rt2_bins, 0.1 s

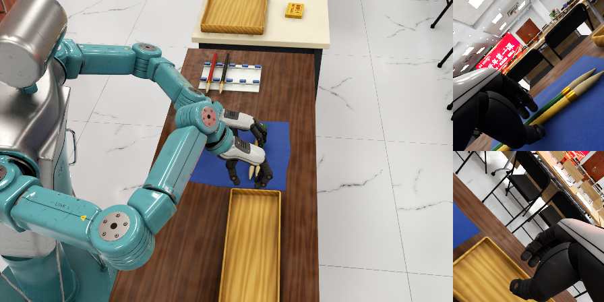R 633 -163 147, 0 0 -100, 100 -9 0, 31, tips 15 23 124, 21 70 125, 4 70 125. L 679 83 24, 42 -8 -90, -89 19 -43, 21, tips 15 -29 124, 22 -65 126, 4 -65 125. Base. Camera 536 -952 991, 5 73 -69, 100 -8 -2

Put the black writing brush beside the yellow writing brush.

0 128 128 128 128 128 128 171 128 128 128 128 128 128 128 128 128 128 129 136 128 128 128 199 128 128 128 128 128 128 128 128 128 128 128 128
